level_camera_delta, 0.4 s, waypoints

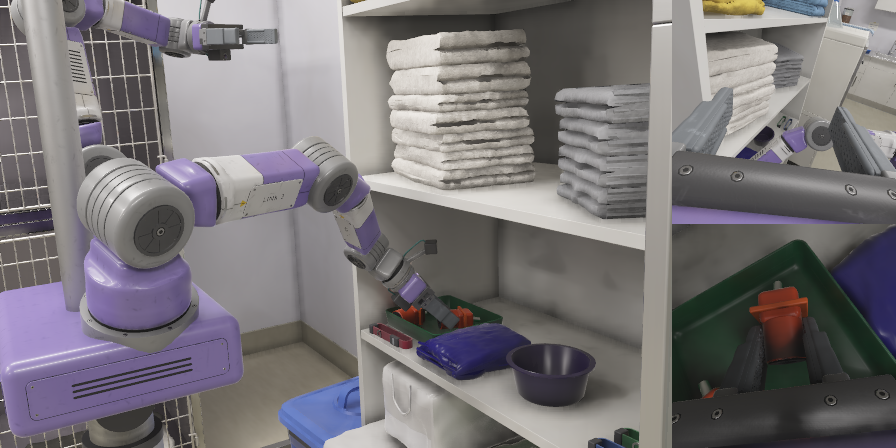R 197 479 1329, 70 71 7, 10 0 -100, 37. L -154 -94 1366, 79 7 -61, -62 1 -79, 94. Camera 1251, -1 20 98, 100 6 0

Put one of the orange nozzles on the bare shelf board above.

R489451499500500500463 L500500500
